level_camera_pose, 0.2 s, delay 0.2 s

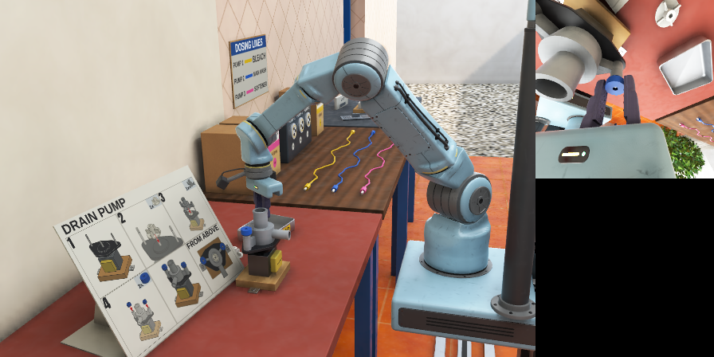R -44 491 1288, -1 100 0, -54 0 84, 24. Base. Camera 643, -2 30 95, 100 5 0
R489623572499600500446500584024 B500500500

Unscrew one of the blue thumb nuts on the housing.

R488622569499600500400499504000
